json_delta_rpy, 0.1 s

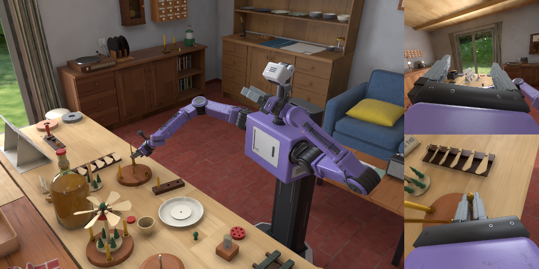R 635 -542 826, 53 -57 -63, -73 -68 0, 13. L 330 96 1369, 47 -81 34, -78 -57 -27, 94. Base. Camera 1132 1113 1852, -44 -77 -47, -86 50 -1

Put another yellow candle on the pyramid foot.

{"right": {"grip": 0.34}}
